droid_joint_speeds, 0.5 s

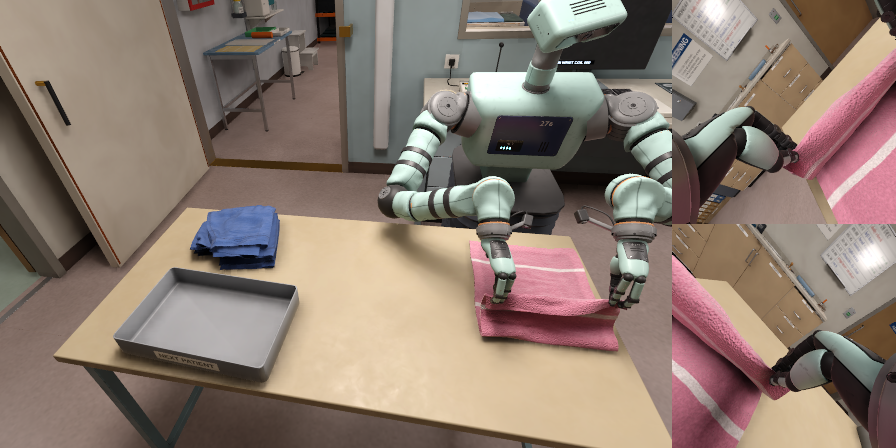R joints 59 34 -29 106 54 -104 77, 624 -122 86, 22 2 -98, 97 7 22, 0, tips 12 32 105, 18 43 106, 3 45 106. L joints 69 37 -40 106 59 -106 89, 615 85 102, 21 -2 -98, -97 7 -21, 0, tips 13 -30 104, 18 -42 105, 3 -43 106. Torso joints 158. Base. Camera 1163 -319 653, -78 -18 -60, -19 98 -5

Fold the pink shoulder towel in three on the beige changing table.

[-0.18, 0.03, -0.04, 0.22, -0.18, 0.04, 0.07, 1.00, 0.000, 0.000, 0.000, 0.000, 0.000, 0.000, 0.000, 0.000, 0.000, -0.21, 0.03, -0.07, 0.29, -0.22, -0.03, 0.15, 1.00, 0.000, 0.000, 0.000, 0.000, 0.000, 0.000, 0.000, 0.000, 0.000, 0.000, 0.000, 0.000, 0.000]
